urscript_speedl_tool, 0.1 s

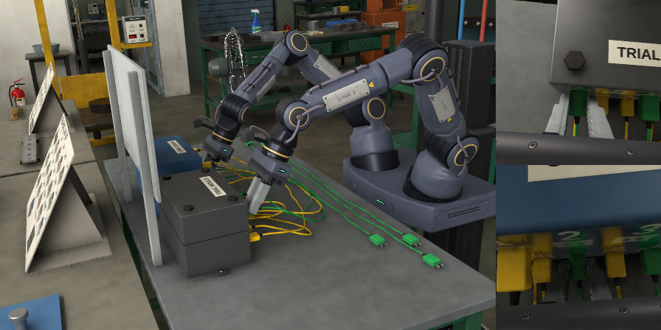R -161 550 1407, -47 86 -19, -37 0 93, 21. L -21 482 1048, -46 87 -18, -36 0 93, 21. Camera 1456, -2 35 94, 100 6 0

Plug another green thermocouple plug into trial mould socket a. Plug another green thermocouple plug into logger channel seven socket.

speedl(in_tool([0.001, 0.000, 0.000, 0.00, 0.00, 0.00]), a=5) # right
rq_move(172) # right
speedl(in_tool([-0.004, -0.001, 0.000, 0.00, 0.00, 0.00]), a=5) # left
rq_move(172) # left
